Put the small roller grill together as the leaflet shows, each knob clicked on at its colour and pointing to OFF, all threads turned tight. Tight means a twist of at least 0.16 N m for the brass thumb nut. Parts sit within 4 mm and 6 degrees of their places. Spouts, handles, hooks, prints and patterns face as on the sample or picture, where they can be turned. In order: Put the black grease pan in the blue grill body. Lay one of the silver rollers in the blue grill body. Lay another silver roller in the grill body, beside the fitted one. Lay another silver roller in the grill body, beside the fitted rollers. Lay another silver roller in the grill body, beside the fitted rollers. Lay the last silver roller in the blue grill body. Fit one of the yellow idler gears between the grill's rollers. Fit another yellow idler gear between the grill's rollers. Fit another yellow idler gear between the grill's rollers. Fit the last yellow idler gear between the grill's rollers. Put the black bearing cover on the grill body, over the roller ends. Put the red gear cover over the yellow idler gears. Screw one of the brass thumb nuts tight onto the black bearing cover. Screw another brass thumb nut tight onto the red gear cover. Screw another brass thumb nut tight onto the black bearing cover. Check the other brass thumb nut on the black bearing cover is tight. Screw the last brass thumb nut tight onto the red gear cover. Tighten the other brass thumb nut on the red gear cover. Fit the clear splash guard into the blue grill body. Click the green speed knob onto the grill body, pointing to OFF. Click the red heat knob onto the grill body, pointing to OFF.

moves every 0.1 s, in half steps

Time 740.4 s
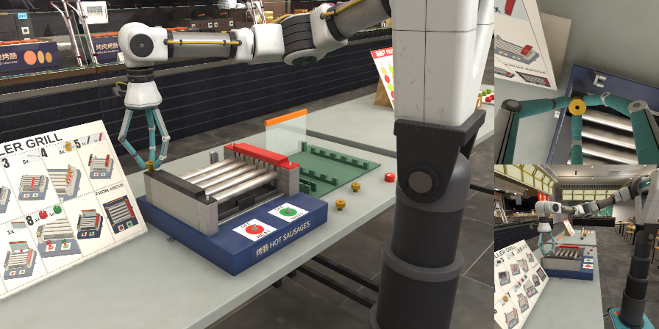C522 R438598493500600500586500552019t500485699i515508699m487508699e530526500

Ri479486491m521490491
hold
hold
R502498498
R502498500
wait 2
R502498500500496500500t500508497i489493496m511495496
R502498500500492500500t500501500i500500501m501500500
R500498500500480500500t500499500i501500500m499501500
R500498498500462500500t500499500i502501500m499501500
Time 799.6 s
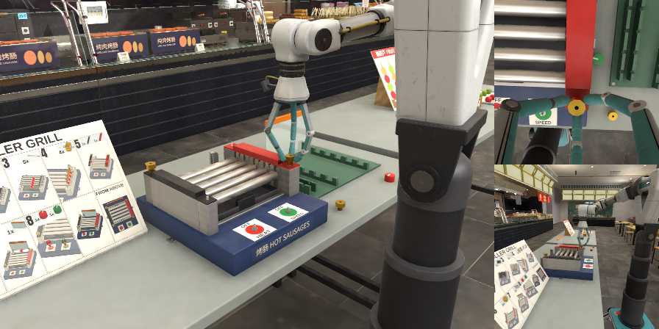C522 R524598503500600500597500524023t500482699i516509700m485509700e609510534

R501498496500646500500t500505498i491495497m507495497
R500498498500660500500t500511496i483491494m513491494e509510495
R500498498502664500500t500515494i480489492m516489492
R500498498500666500500t500516494i479489491m518488492
R500498498500668500500t500517494i478487490m520487491
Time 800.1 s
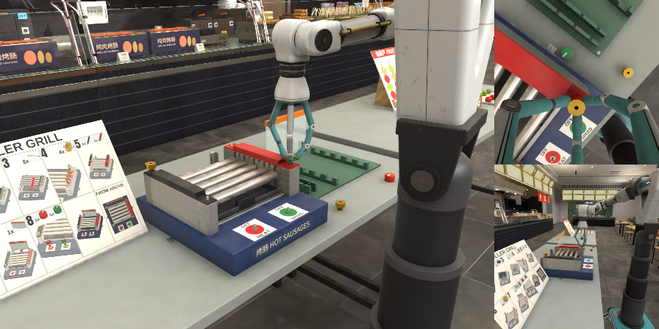C522 R524598503500600500572500430019t500484699i514509699m487509699e610513533

R500498498500668500500m520486491
R500498498500668498500e505510497
R500498498500668498500
R500496498500668500500
R500498498500668500500
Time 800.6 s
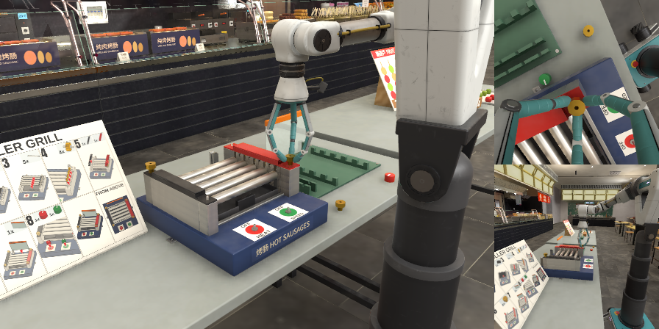C522 R524598503500600500468500405019t500484698i514509699m487509699e610516532

R501498496500668500500
R501496496500668500500
R501498496500668500500
R501498496500668500500e509514493
R500496498500668500500
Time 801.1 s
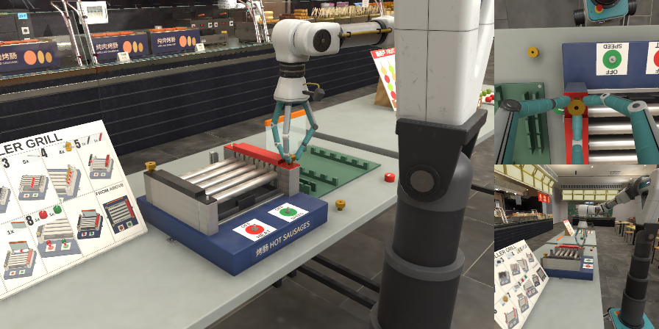C522 R524598503500600500401500487019t500484698i514509699m487509699e611520530

R500498498500668500500i479486491m520485491
R501498496500668500500
R501498496500668500500e509514493
R501498496500668500500
R501496496500668500500
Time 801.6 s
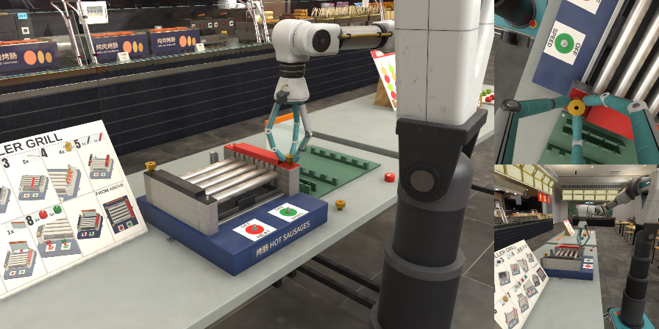C522 R524598503500600500445500584019t500484698i514508699m487509699e612524529

R501498496500668500500
R501498496500668500500
R501498496500668500500e510520489
R501498496500660500500
R501498496500618500500
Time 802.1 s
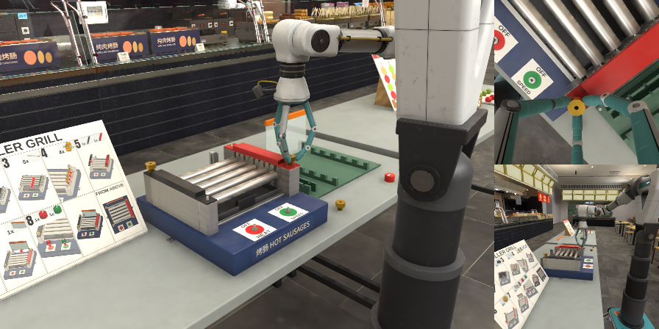C522 R524598503500600500551500586019t500484698i514508699m487509699e612528527

R501498496500570500500
Rt500513496i482488493m515486493
Rt500511497i486490495m512488495
hold
Ri486490494
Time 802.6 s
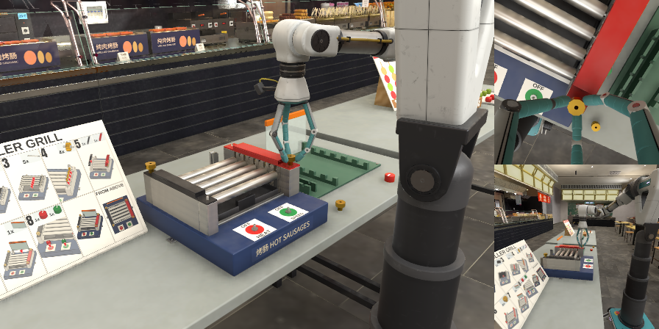C522 R525598503500600500575500567020t500483699i515508699m487508699e613530526

Rt500509497i489492496m509491496
R499498496500498500500t500503499i496497499m503497499
R499498496500492500500t500499500i501500500m499500500
R499498496500480500500t500499500i501501500m499501500
R501498496500460500500t500498500i501501500m498501500
R500498498500422500500t500497500i502501500
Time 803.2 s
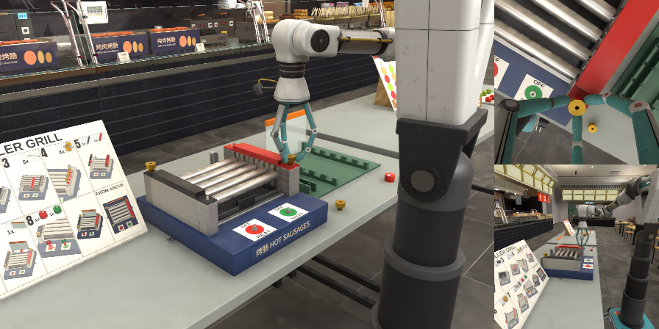C522 R524598503500600500565500576025t500481699i517510700m485510699e612530526

R500496498500384500500t500497500i502500500m498501500
R500496498500356500500
R500498498500340500500i502501500m497501500e504468515
R500498498500334500500t500499500
R500498498500332500500
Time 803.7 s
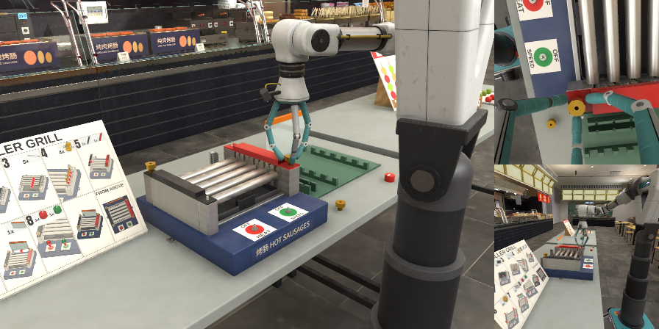C522 R524598503500600500474500597031t500478699i520511700m481511699e612526528

R500498498500334500500
R501498496500334500500
R501498496500332502500
R501498496500332500500e505470511
R500496498500332500500
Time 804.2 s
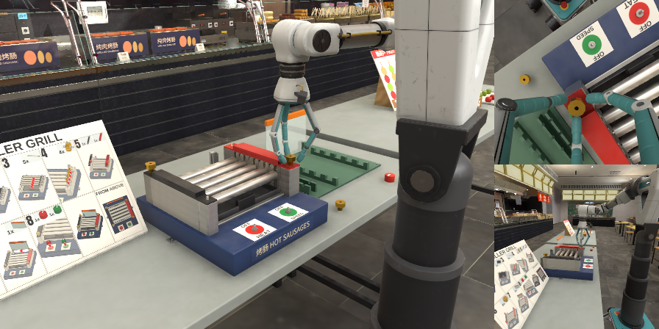C522 R524598503500600500402500519032t500478699i520511700m481511699e611522530

R500496498500332500500
R500498498500332500500
R500498498500332500500
R501498496500332500500
R500496498500332500500
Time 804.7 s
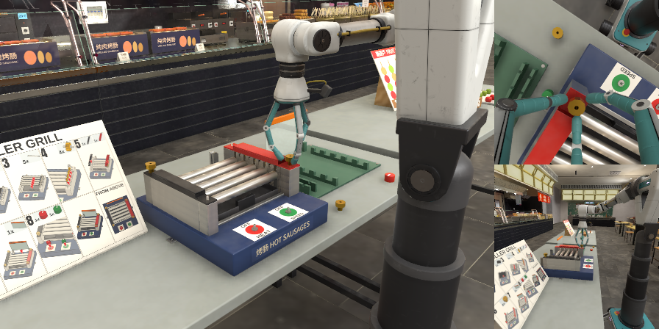C522 R524598503500600500440500420032t500478699i520511700m481511699e610518531

R501498496500332500500
R501498496500332500500
R501498496500332500500e501474508
R501498496500332500500
R500496498500332502500
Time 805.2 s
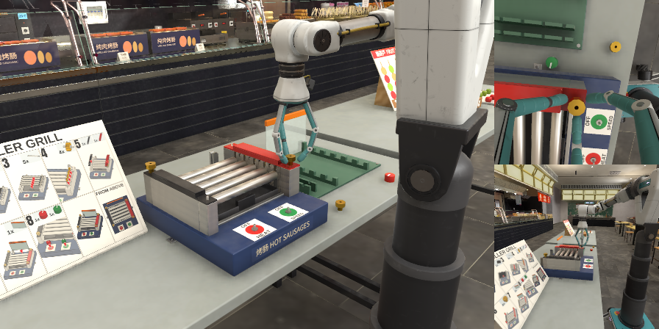C522 R524598503501600500546500411032t500478699i520511700m481511699e609514533

R500498498500332502500
R500498498500332502500
R501498496502332500500
R501498496502332500500
R501496496502340500500
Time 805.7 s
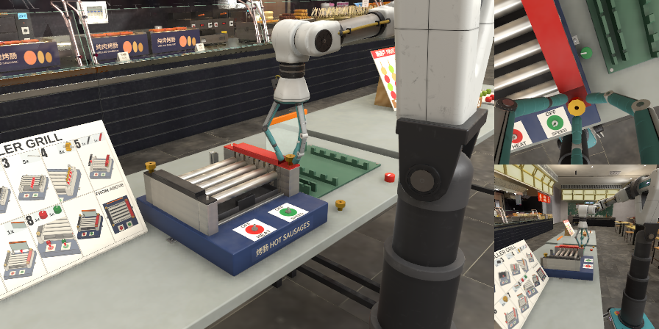C522 R524598503500600500600500503032t500478699i520511700m481511699e609511533

R500496498500382500500
hold
R500498498500470500500
hold
hold
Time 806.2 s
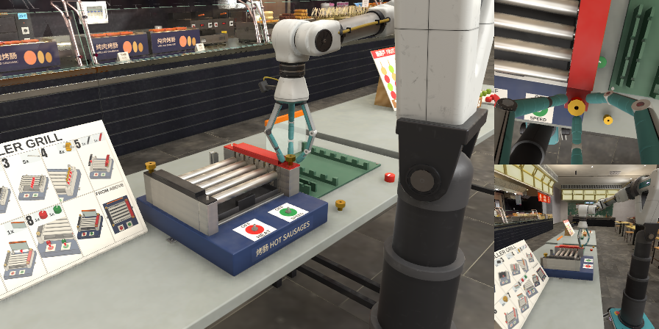C522 R524598503500600500591500542032t500478699i520511700m481511699e609510534

hold
R501498496500502500500t500501500i497498499m502499500
R501498496500508500500t500507500i495497499m504497500
R501498496500522500500t500509500i495497500
R500498498500540500500t500504500m504497500
R500498498500578500500t500498500i501500500m504498500e506500499
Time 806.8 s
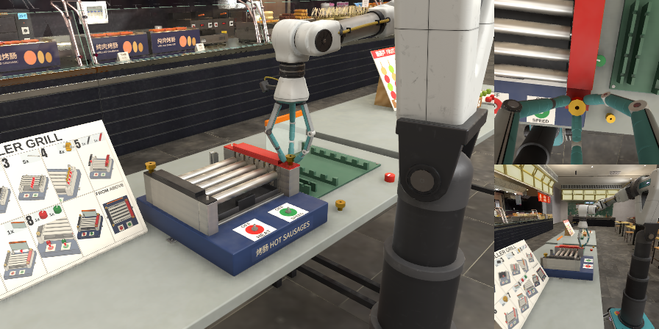C522 R524598503500600500594500534023t500483700i516509700m484509700e609511534

R502498498500616500500t500501500i498499500m501499500
R500498498500646500500t500509498i490495497m508495497
R500498498500660500500t500516495i483491494m514491494
R501498496500666500500t500516494i483491493m516489493
R501498496500668500500t500516494i481490492m517487492
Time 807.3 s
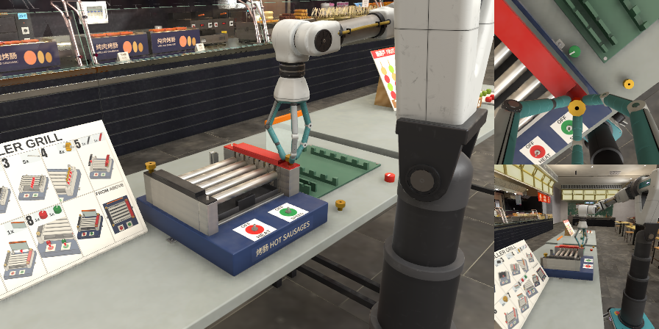C522 R524598503500600500585500447020t500484699i515508699m486510699e610513533

R501496496500668500500t500517494i479489491m519485491e506508497
R501496496500668500500t500518494i478488491m520485491
R501496496500668500500i478489491
R501496496500668500500m520485491
R501496496500668500500
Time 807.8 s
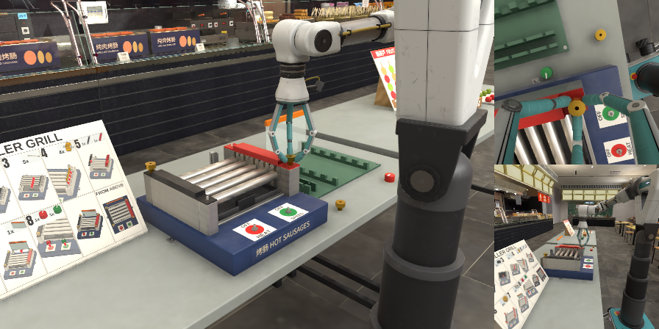C522 R524598503500600500490500401019t500484699i514507699m486509699e610515532

R499498496500668500500
R499498496500668500500
R499496496500668500500m520484491
R498496498500668500500e509510495
R498496498500668500500
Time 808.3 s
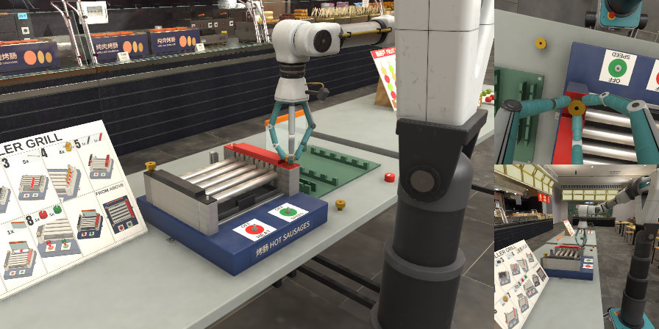C522 R524598503500600500406500466019t500484699i514507699m486509699e611520531

R500496498500668500500
R500498498500668500500
R500498498500668500500m519483490
R500498498500668500500
R500496498500668500500e511514493
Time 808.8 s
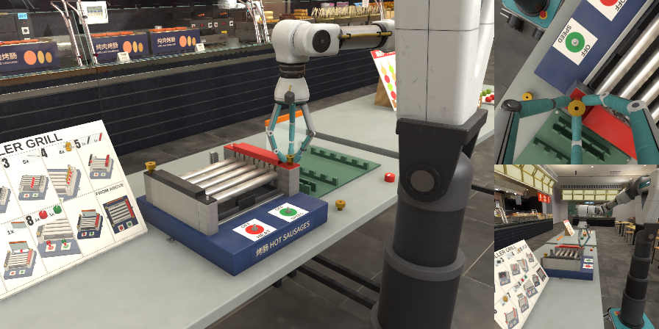C522 R524598503500600500428500570019t500484699i514507699m486508699e611523529

R500496498500668500500
R500496498500668500500
R500498498500668500500
R502498498500668500500
R503498496500660500500
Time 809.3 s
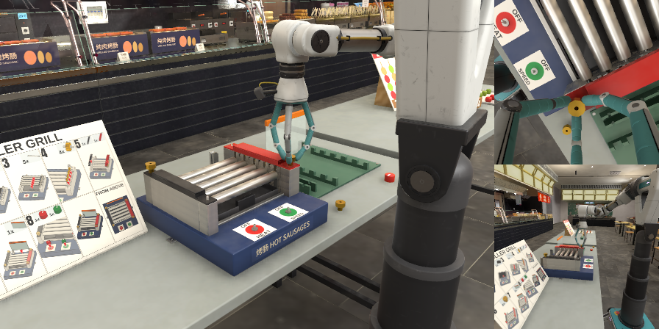C522 R524598503500600500532500595019t500484699i514507699m486508699e612528527

R503498496500618500500e507512491
hold
hold
hold
R501496496500504500500
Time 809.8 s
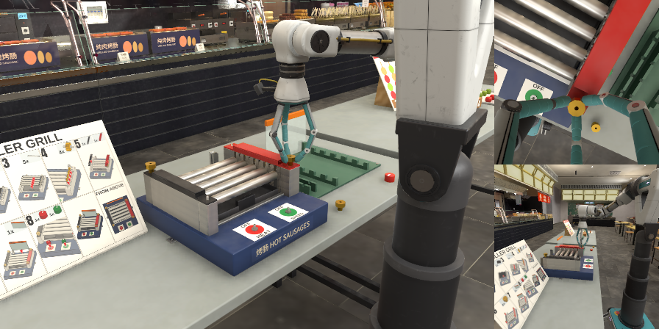C522 R524598503500600500574500567019t500484699i514507699m486508699e613530526

hold
hold
hold
R503496496502496500500t500513496i484492494m515487494
R503496496502492500500t500504499i495497498m505496498
R503496496500486500500t500499500i501500500m499500500
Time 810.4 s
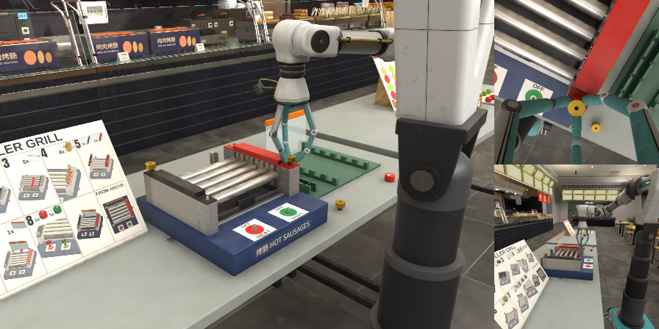C522 R524598503500600500574500567020t500483699i514507699m486508699e613530526

R501498496500474500500t500499500i501501500m499501500
R501498496500438500500t500499500i501501500m498501500
R501498496500400500500t500499500i501501500m498501500
R500498498500370500500t500497500i503501500m497502500
R500498498500356500500i502501500m498501500
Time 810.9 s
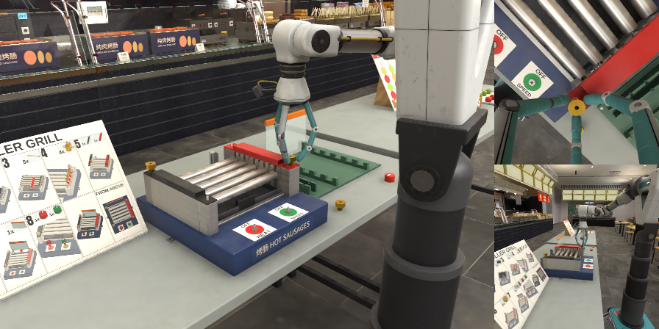C522 R524598503500600500538500593027t500480699i517509699m482510699e612528527

R500498498500350500500e500470512
R501498496500348500500i501501500
R500496498502348500500
R500496498500348500500t500499500i501501500m499501500
R500496498500346500500
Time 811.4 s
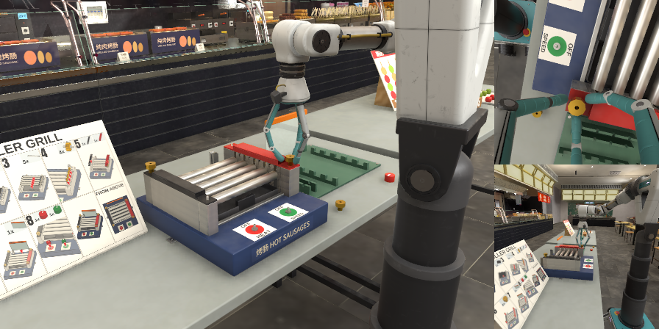C522 R524598503500600500442500581031t500478699i519511699m481511699e612523529

R501498496500346500500
R501498496500346500500
R501498496500348500500e501474510
R500496498500348500500
R500498498500348500500
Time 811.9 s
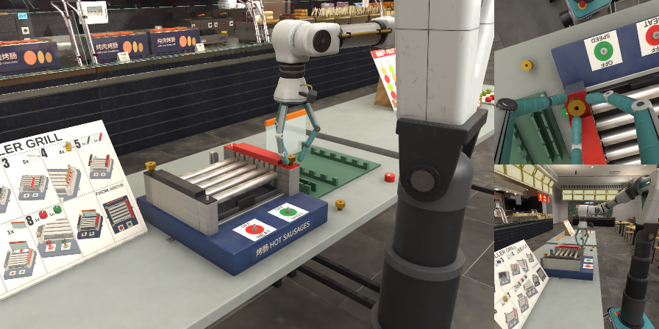C522 R524598503500600500400500493032t500477700i519511699m480511699e611520531

R500498498500346500500
R501498496500354500500
R501498496500392500500
R501498496500436500500
R501498496
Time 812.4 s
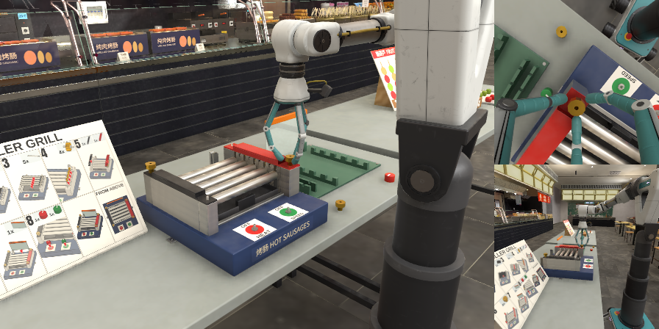C522 R524598503500600500439500421032t500477700i519511699m480511699e610517532

hold
hold
hold
R500498498502504500500t500503500i498499500m502499500
R500498498502508500500t500505500i496498500m504498500
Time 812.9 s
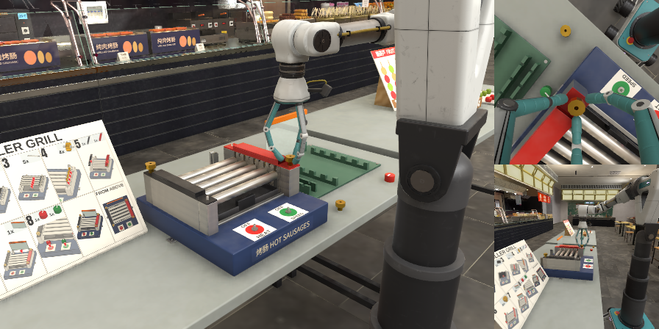C522 R524598503500600500442500418030t500479700i519510699m481511699e610517532

R500498498500514500500t500505500i496498500
R501498496500526500500t500505500i496498500m504498500
R501498496500562500500t500501500i496498500m504497500
R501498496500600500500i499500500m504497500
R501498496500630500500t500505498i494497498m505496498e508504497
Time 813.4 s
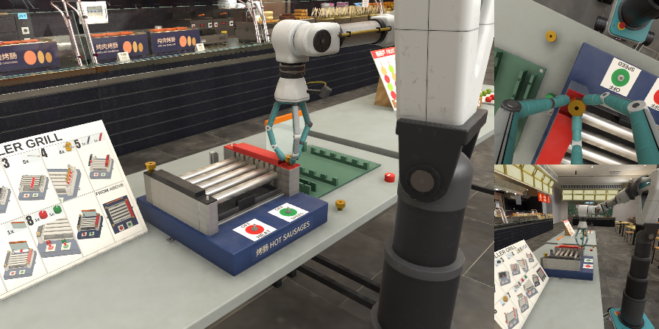C522 R524598503500600500417500444023t500482700i515508700m485509700e611518531

R500498498500644500500t500513496i486493495m513492495
R500498498500650500500t500515495i484491493m516491493
R501498496500652500500i483491493m516490493
R498496498500652500500t500515495i481490492m518488492
R500496498500652500500t500517494i478490491m519486491
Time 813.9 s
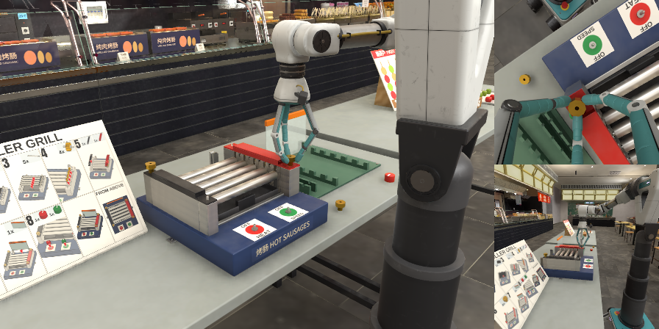C522 R524598503500600499408500539019t500484699i515507699m487510699e611521530

R500496498500654500500t500518494i477490491m520485491
R500496498500654500500
R500496498500654500500
R500496498500652500500e507512493
R500496498502652500500
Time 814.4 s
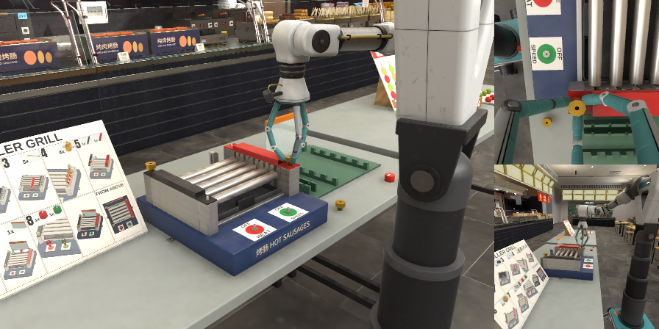C522 R524598503500600499485501599019t500484699i515507699m487509699e612525528

R500496498502652500500t500517494i476491491m520484491
R500496498500654500500t500515495i478493492m517485492
R500496498500646500500t500517494i477492491m520484491
R503498496500608500500
R503496496500564500500m521485490
